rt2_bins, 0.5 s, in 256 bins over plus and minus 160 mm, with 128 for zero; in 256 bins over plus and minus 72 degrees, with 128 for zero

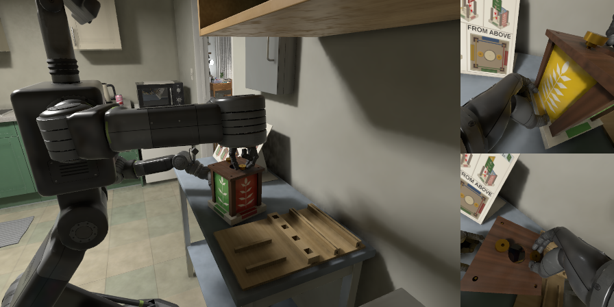R 466 -65 193, -1 0 -100, 100 -7 -1, 25, tips 15 27 124, 23 68 125, 7 67 124, -10 43 56, -22 42 51. L 448 50 38, 13 -76 -64, -99 -17 -1, 38, tips 17 -10 124, 16 -83 126, 6 -44 73, -10 -40 65, -21 -39 58. Base. Camera 94 -794 540, 38 86 -35, 91 -42 -2

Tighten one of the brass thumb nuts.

0 127 127 128 129 128 214 172 128 126 128 128 129 128 128 129 128 128 127 133 128 127 131 128 128 128 128 128 128 149 128 128 128 128 128 128 128 128 128 128 128 128 128 128 128 128 128 128
